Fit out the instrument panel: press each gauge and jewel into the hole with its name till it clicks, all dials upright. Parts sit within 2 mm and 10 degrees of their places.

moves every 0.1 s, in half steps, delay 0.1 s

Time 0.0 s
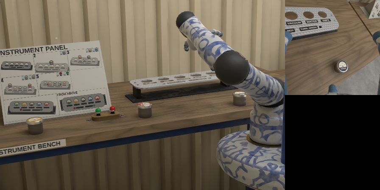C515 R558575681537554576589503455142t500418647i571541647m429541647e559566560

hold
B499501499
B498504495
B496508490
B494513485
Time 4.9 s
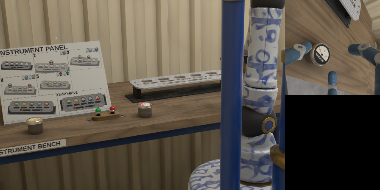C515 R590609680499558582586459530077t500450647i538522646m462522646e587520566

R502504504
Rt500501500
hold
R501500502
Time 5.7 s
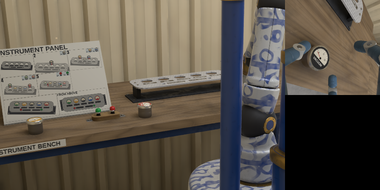C515 R591611684498557582586459531084t500450647i543525646m457525646e590521570

R502532519
R500530509t500503500i497499500m502498500
R501522502t500508500i492496500m507496500
R500512500t500512500i489494500m510494500
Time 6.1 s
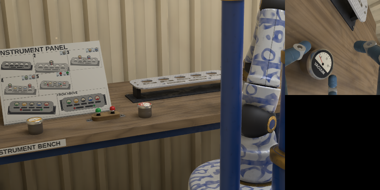C515 R591618687498557582586459530079t500452647i541524646m458524646e594524578

R500504500t500512500i490494500m510494500
Rt500512500i490494500m510494500
R500500500t500502500i499499500m502499500
Rt500505498i496498499m507494498
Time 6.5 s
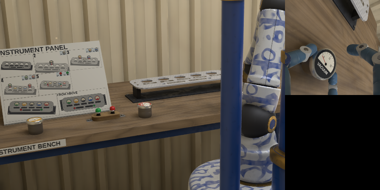C515 R591619687498557582586459530061t500461647i530517646m465522647e594525579

Rt500508497i492496497m513490496
Rt500510497i490494497m514489496
Rt500513497i490494497m515488496
Rt500514497
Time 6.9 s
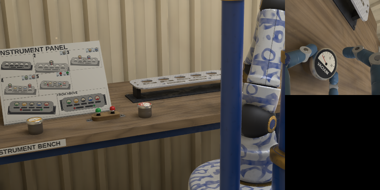C515 R591619687498557582586459530054t500461646i523513644m468522646e594525579

Rm512486496
Rt500513497m511485496
R500498500
R500492500m511483496e504494498
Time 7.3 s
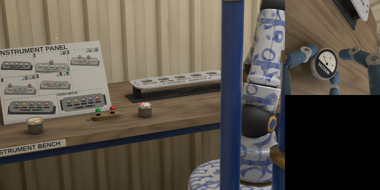C515 R591619687498557582586459530049t500463647i519511643m469523646e594525579

R500480500e504482498
R502468499e500468500
R502456499e498458496
R500446500e497454493
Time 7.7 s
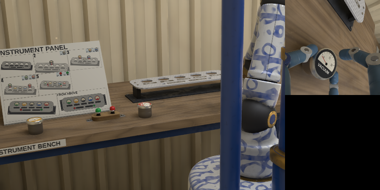C515 R591612687498557582586459530049t500462647i519511643m468522647e594519578

R500448500e497454493
R499456498e499458498
R500460500m511483495e500458500
R500458500e500458500
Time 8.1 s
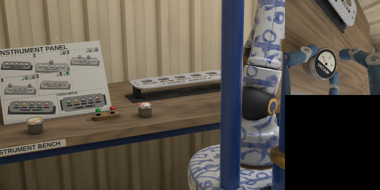C515 R592602687498557582586459530050t500462647i519511643m467522647e594509577

R500458500e500458500
R500460500e500458500
R500458500e499458498
R500458500e500460500
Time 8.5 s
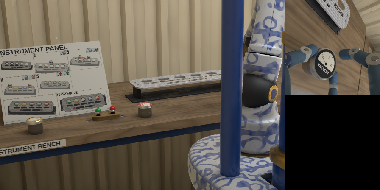C515 R591594687498557582586459530050t500462647i519511643m467521647e594502577

R499460498e500460500
R500462500e500460500
R500460500e500460500
R500464500e503460503
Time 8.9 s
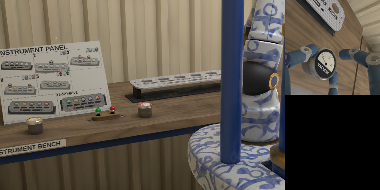C515 R591584687498557582586459530050t500462647i519511643m467521647e594491577

R500476500e506468508
hold
hold
hold
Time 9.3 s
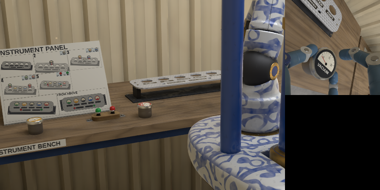C515 R591582687498557582586459530050t500462647i519511643m467521647e595487579

hold
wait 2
Rm511483495 B503499500
B510497500
B517494500
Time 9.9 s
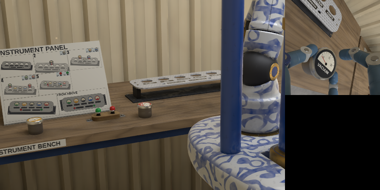C515 R591581687498557582586459530050t500462647i519511643m467521647e595487579

B523492500
B529490500
R500498500 B534488500
B538486500
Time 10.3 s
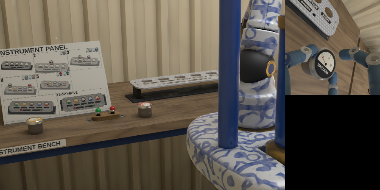C515 R591581700498557582586459530050t500462647i519511643m466521647e595487593

B541485500
B544485500
B545484500
B545484501
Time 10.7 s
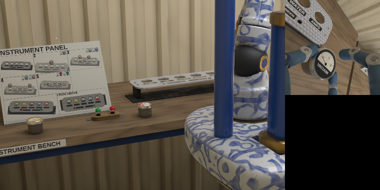C515 R591581716498557582586459530050t500462647i519511643m466521647e595487608

B544485501
B541485500
B538486500
B533488500
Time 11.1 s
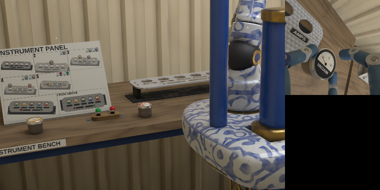C515 R591581739498557582586459531050t500462647i519511643m466521647e595487632

B528490500
B522492500
B516495500
B509497500
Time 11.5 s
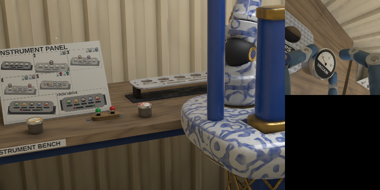C515 R591581750498557582586459531050t500462647i519511643m466521647e595487641

hold
hold
hold
hold
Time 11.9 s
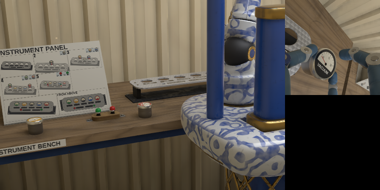C515 R591581752498557582586459531050t500462647i519511643m466521647e595487644

hold
hold
R483502497500498500500
R464506494500494500500
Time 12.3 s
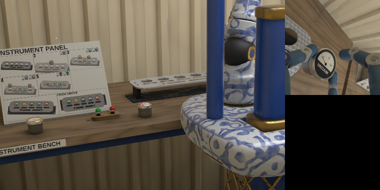C515 R590582752497557582586459531050t500462647i519511643m466521647e594487644

R436512490500490500500
R412518486500488500500
R398522483500486500500
R393524483500484500500
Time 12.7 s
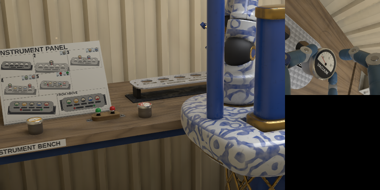C515 R575585750492557582583459537050t500462647i519511643m466521647e591487646

R393524483498484501500
R393524483498484501500
R393524483500484500500
R395524482500486500500
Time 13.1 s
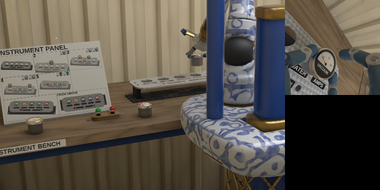C515 R549591746481557580578459548050t500462647i519511643m466521647e583489653

R407524484500486500500
R421522486500488500500
R446516492500492500500
R469512495500494500500
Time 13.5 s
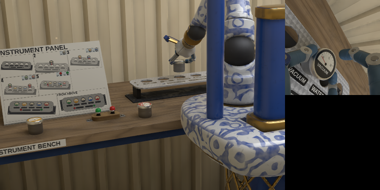C515 R532596743475557578574459554050t500462647i519511643m466520647e577492660

R487506495
hold
hold
hold
R514506511501508502500
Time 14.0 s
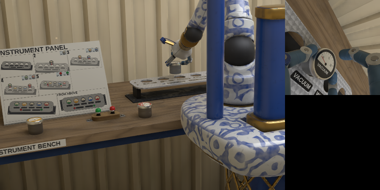C515 R530596743474557578573459555050t500462647i519511643m466520647e577493661

R526514519503514501500
R524518518502514499500
R516516510502508499500
R509514505500504500500
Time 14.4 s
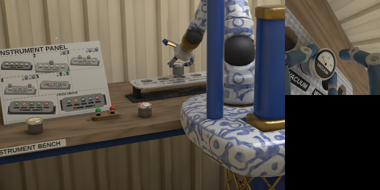C515 R534600746480556580577458548050t500462647i519511643m466520647e577495665

R503512503500502500500
R500512500
R499516498
R500524500
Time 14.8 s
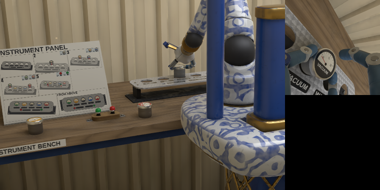C515 R535602746481556581577458547050t500462647i519511643m466520647e577497667

R500532500
R499534498e509528533
R499530498e507524530
R502516499e503514516
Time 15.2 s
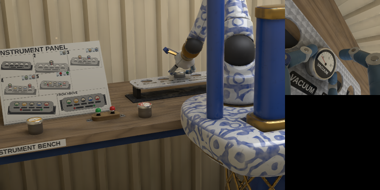C515 R535609746481556581578458547050t500462647i519511643m466520647e578503674

R500504500e500504504
Rt500512497m514484494e500502500
hold
Rt500509498m512490496
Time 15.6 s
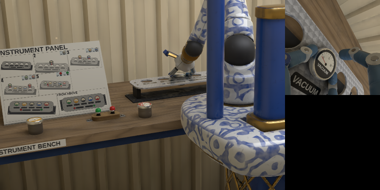C515 R535611746481556581578458547050t500463647i519511643m465521647e578503675

R500504500t500503499m503496499
Rt500499500m499500500
Rt500498500i501501500m498499500
Rt500497500i502501500m498499500
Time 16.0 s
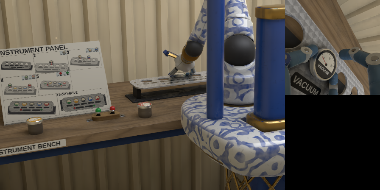C515 R535611746481556581578458547051t500463646i519511643m465523647e578503675

R502502499t500496500i503502500m498500500
R502498499t500492500i508505501m494501500
R499484498500502500500t500488501i516509503m491502500
R495472498499502503500t500488501i516509503m491503500
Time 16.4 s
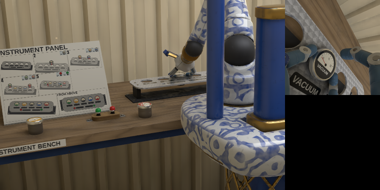C515 R535610746481556581578458547060t500458646i523514643m462523647e578502674

R482470499498506510500t500496501i513507503m497501500
R471476498495512518500t500502500i507504501m502499500
R464486499495514522500i504502501m504498500
R466498498496514520500
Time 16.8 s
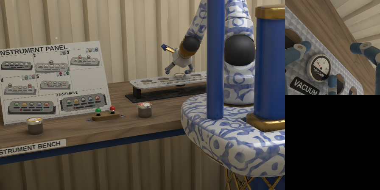C515 R530605746481556581584467543078t500452647i538522646m457524647e576500671

R478516499499508512500i501501500
R493530499
R500538500
R499542503498500501500m494499501
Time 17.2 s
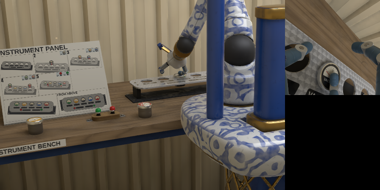C515 R527607745482556581588473538074t500453647i539523646m466525645e575502674

R498534505m487496503
R498526510m480493503
Rm475492504
Rm472491503
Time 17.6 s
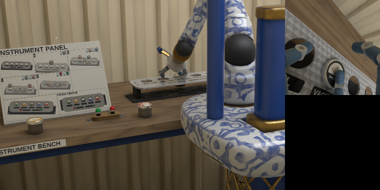C515 R527610744484557581588471538070t500453647i539523646m478530644e573504676

R499518512i501501500m468491503
R499506512t500497500i504502500m462493502
R496488511m460493501
R481466511502494508500t500497500m459495500
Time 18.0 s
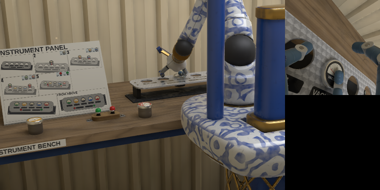C515 R527609745484557581588471538074t500452647i541524646m471528645e573502674

R463450510500492504500m463497498
R436456514501490502500m472496496
R413474520502488499500m485495496
R401490524502486495500m515501502
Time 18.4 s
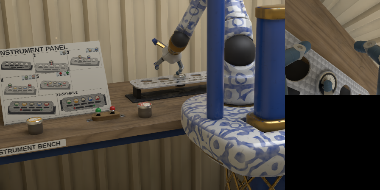C515 R519601748480556580587472542097t500450647i543525646m434523645e570499670

R400498522502486495500m524502503
R400502522502484495500m523503503
R401506524502484495500m513501500e457536526
R403508523502486495500
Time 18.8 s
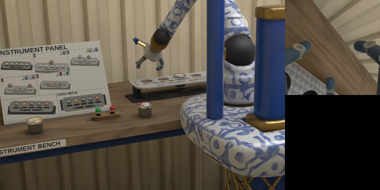C515 R494600753473557578579467551086t500450647i543525646m453525647e557506675

R403510523503486497500
R403512523503486497500m501500500
R405514524502486495500
R403516523502484495500
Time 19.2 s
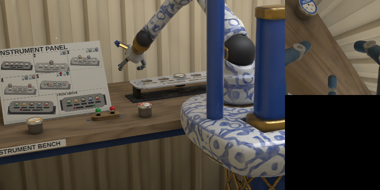C515 R473603759468557575573464558084t500450647i543525646m456525646e545516679

R404518522503484497500
R416518519503488497500
R429516517503490497500
R450512512504492498500
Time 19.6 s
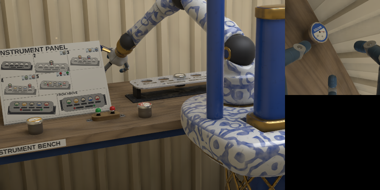C515 R453607763463558573565461565084t500450647i543525646m456525646e533528680

R473510508502494499500
R489504505
hold
hold
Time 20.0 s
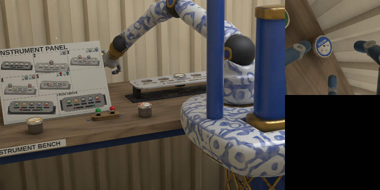C515 R448609765461558572563460566084t500450647i543525646m456525646e530531681

hold
R500500500
R498500501
R491504513
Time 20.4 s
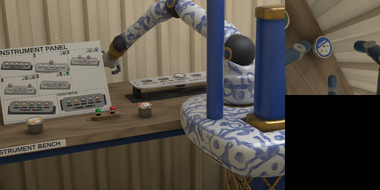C515 R448609765461558572563460567084t500450647i543525646m456525646e530531681

R481510526502500499500
R476520538
R472526539
R479530532
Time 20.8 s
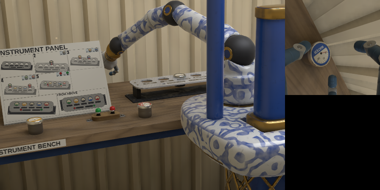C515 R443613772461558572563459566084t500450647i543525646m456525646e526542683

R489532518t500503500i497499500m503499500
R495524509t500508500i493496500m508496500
R497516503t500512500i490494500m511494500
Rt500512500i490494500m510494500
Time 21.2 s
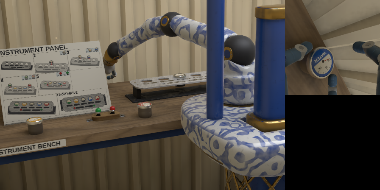C515 R441618774461557572563459566075t500455647i539523646m461523646e525549684

R500502500t500505500i490494500m510494500
Ri499499500m502498500
Rt500505498i496498498m507494498
Rt500511497i492496497m511491496
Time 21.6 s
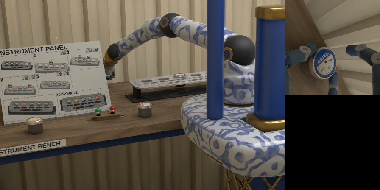C515 R441619774461557572563459566061t500460647i531518646m466521647e525550684

Rt500512497i489494497m514490496
Rt500514497i490494497m514489495
Rm513487496
Ri497498499m512486496
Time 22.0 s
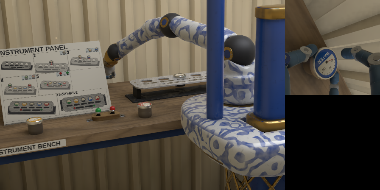C515 R441619774461557572563459566051t500462646i521512643m469523646e524550684

Rm511485496
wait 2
Rm511484495
R500496500
Rm510483495
hold
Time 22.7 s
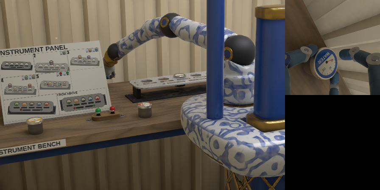C515 R441619774461557572563459566050t500462646i519511642m468522646e524550684

hold
R502484499
R505464497499498498500
R520440495499492498500
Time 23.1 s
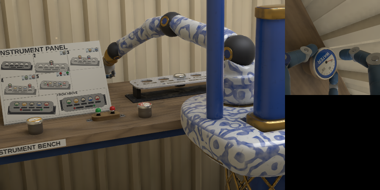C515 R441615774461557572562459567050t500462647i519511642m467522646e526547684

R538422491500484500500
R562422487500476500500
R583436484500470500500
R595454481500466500500
